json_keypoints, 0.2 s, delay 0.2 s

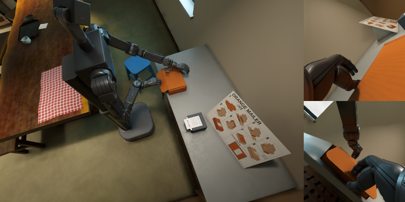R 393 -2 54, 59 1 -81, 81 1 59, 24, tips 12 20 105, 18 56 105, 3 58 105, -11 56 102, -23 58 92. L 641 -9 73, 44 -30 -85, -69 49 -53, 20, tips 12 -23 105, 17 -56 105, 3 -56 105, -11 -56 102, -24 -58 92. Base. Camera 284 -682 1119, 0 45 -89, 95 -28 -14
{"right": {"points": [322.2, -3.0, 151.3, 375.0, -2.2, 41.4, 410.2, -1.6, 66.9], "thumb": [12.1, 20.4, 104.8], "index": [17.9, 55.5, 105.0], "middle": [3.1, 57.5, 105.1], "ring": [-10.6, 55.8, 101.8], "little": [-23.0, 57.9, 91.8]}, "left": {"points": [588.5, 26.7, 174.4, 626.9, 0.3, 62.1, 654.7, -19.3, 83.4], "thumb": [12.2, -22.9, 104.7], "index": [17.3, -55.8, 105.1], "middle": [3.3, -55.6, 105.2], "ring": [-10.6, -56.4, 102.3], "little": [-23.6, -58.0, 91.9]}, "base": [0.0, 0.0, 0.000]}

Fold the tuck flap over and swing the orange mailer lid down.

{"right": {"points": [305.6, 1.4, 125.3, 362.8, 2.6, 17.9, 395.1, 3.0, 42.8], "thumb": [12.6, 22.6, 104.3], "index": [17.9, 55.6, 105.0], "middle": [3.2, 54.6, 104.7]}, "left": {"points": [588.5, 26.6, 173.8, 626.2, 0.8, 60.7, 655.9, -20.1, 83.6], "thumb": [13.3, -20.9, 104.2], "middle": [3.3, -56.0, 105.2], "little": [-23.6, -57.9, 91.8]}}
